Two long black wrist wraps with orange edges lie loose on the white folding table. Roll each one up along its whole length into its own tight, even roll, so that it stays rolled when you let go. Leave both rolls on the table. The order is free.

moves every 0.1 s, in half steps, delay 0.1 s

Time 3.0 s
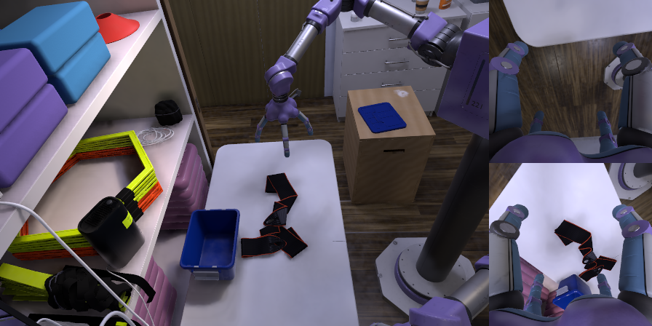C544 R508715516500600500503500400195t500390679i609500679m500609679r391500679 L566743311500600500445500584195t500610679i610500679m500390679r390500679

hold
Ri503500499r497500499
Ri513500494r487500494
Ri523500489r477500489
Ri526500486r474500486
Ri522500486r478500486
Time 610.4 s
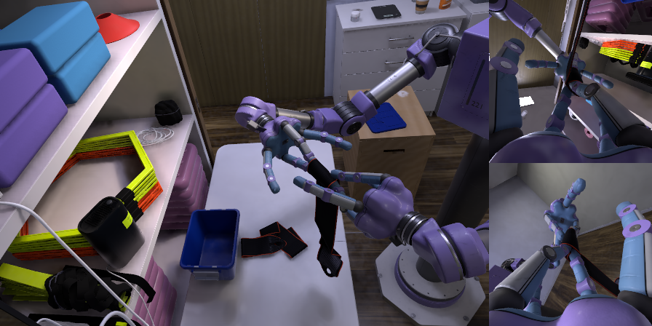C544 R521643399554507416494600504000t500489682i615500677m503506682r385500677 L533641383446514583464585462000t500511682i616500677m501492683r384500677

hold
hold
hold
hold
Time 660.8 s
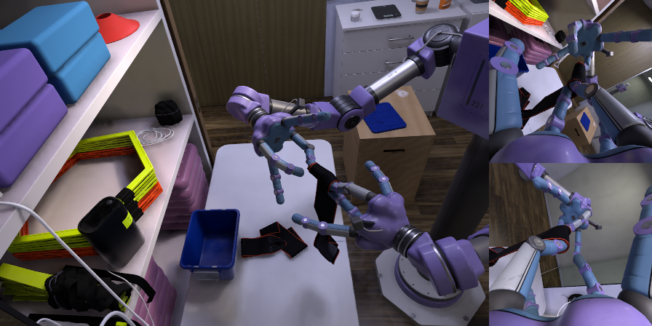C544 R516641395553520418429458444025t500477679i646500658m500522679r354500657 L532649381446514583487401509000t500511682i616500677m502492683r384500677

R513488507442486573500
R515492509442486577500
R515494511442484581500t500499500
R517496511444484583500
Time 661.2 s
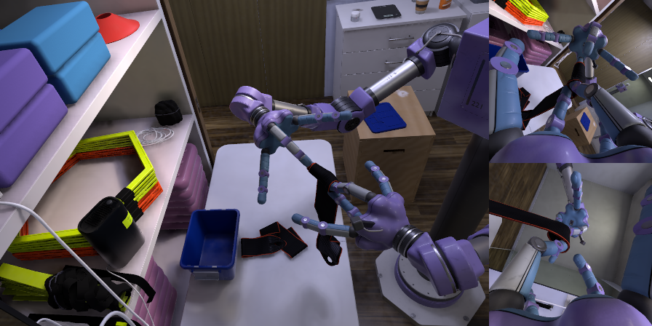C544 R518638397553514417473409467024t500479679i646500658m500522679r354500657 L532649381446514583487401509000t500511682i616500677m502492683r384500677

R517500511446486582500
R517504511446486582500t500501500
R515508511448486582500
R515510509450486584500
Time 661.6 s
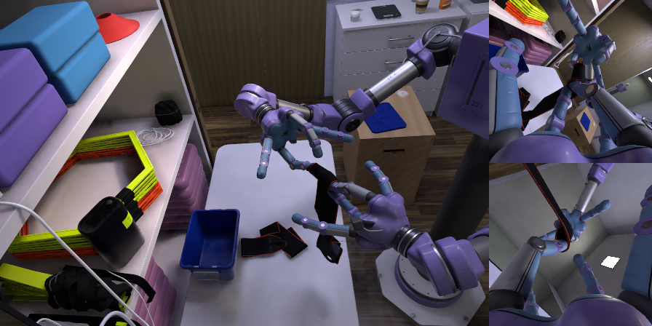C544 R522638399554514417534406507025t500478679i646500658m500522679r354500657 L532649381446514583487401509000t500511682i616500677m502492683r384500677

R515510507453482592500
R512514505455480594500
R508516503455480588500
R504516504452480580500
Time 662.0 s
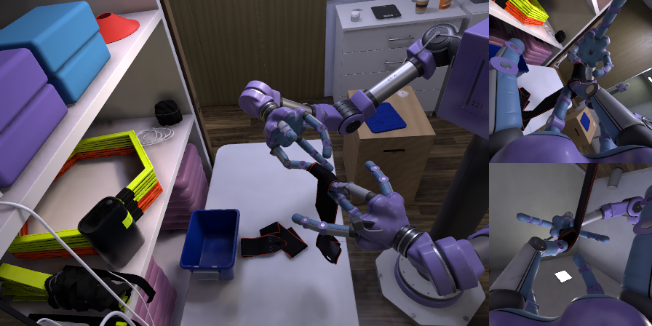C544 R525641401553520418579455540024t500478679i646500658m500522679r354500657 L532649381446514583487401509000t500511682i616500677m502492683r384500677

R502514500459482565500
R502512498468486551500t500505500m500495500
R502508498480492530500
R500504500t500506500m500495500
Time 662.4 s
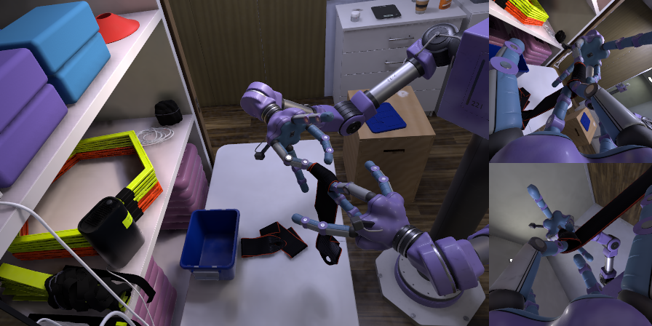C544 R526644401553522418582511556022t500480679i646500658m500521679r354500657 L532649381446514583487401509000t500511682i616500677m502492683r384500677

R498502500t500506500m500494500
Rt500506500m500494500
Rt500506500m500494500
Rt500506499m500494499
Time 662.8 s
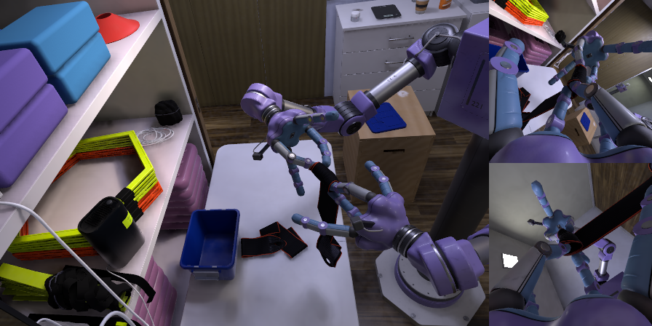C544 R526644401553522418581517557010t500487679i646500658m500516679r354500657 L532649381446514583487401509000t500511682i616500677m502492683r384500677

Rt500506499m500493499
Rt500506500m500492500
Rt500507500m500491500
Rt500507496i499500501m500491495r501500501
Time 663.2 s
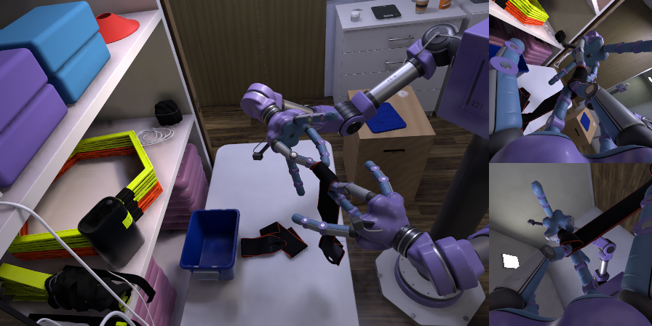C544 R525644401553522418581516557001t500491681i646500658m500512681r354500657 L532649381446514583487401509000t500511682i616500677m502492683r384500677

Rt500512494i496500503m500484492r504500503
Rt500514492i492500506m500481490r509500507
R498500500i492500506m500481491r508500507
Rt500514493i492500506r508500506
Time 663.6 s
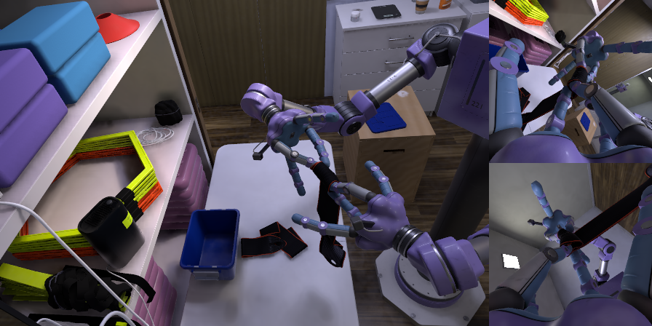C544 R525644401553522418581516557000t500491682i642500661m500511683r358500661 L532649381446514583487401509000t500511682i616500677m502492683r384500677

R496502500i492500506r508500506
Ri492500505r508500506
R496500500i492500505r503500502
R496500500i492500505
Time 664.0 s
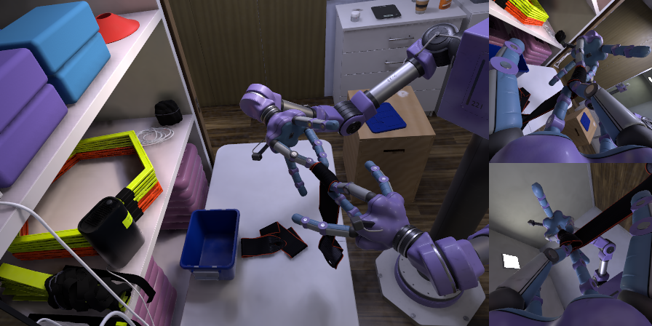C544 R525645401553522418581516557000t500491682i634500667m500510683r370500670 L532649381446514583487401509000t500511682i616500677m502492683r384500677

R496500500i492500505
Ri491500505r501500501
R498498500i491500504r502500501
hold
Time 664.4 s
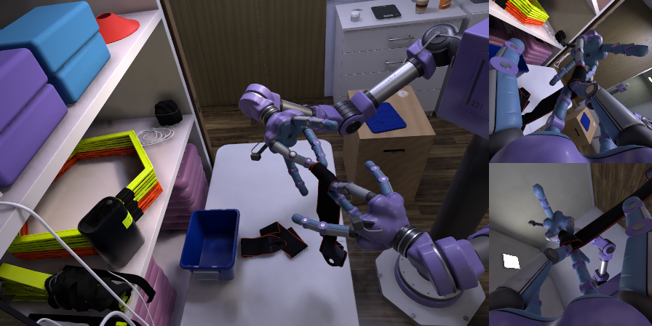C544 R524645401553522418581516557000t500491682i623500674m500510683r371500671 L532649381446514583487401509000t500511682i616500677m502492683r384500677

Ri496500502
Rr503500501
Rr504500502
Rr504500502
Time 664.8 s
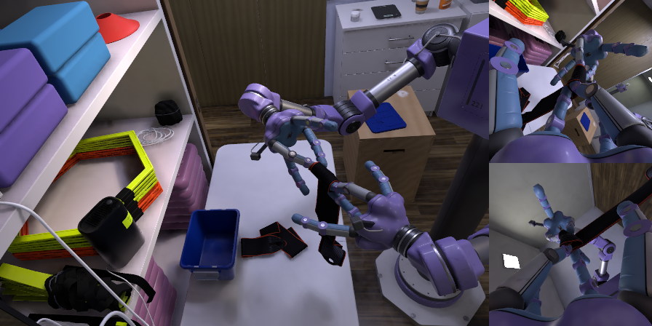C544 R524644401553522418581516557000t500491682i616500677m500510683r374500673 L532649381446514583487401509000t500511682i616500677m502492683r384500677

Rr505500502
hold
Rr504500502
Rr504500502
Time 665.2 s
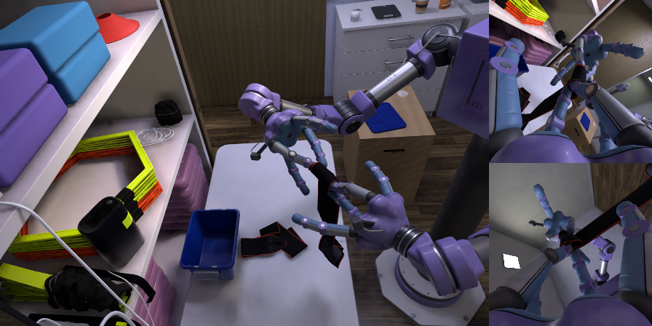C544 R524644401553522418581516557000t500491682i616500677m500510683r380500675 L532649381446514583487401509000t500511682i616500677m502492683r384500677

hold
hold
hold
hold
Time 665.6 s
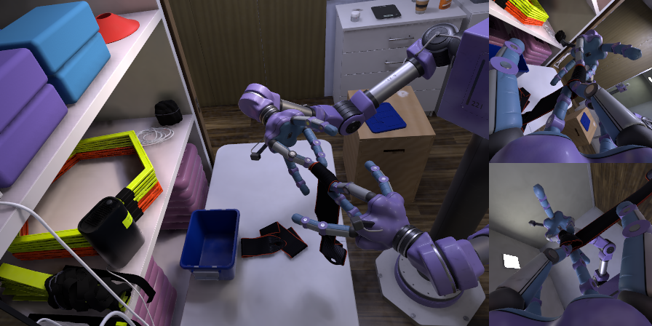C544 R524644401553522418581516557000t500491682i616500677m500510683r384500677 L532649381446514583487401509000t500511682i616500677m502492683r384500677

hold
hold
hold
hold
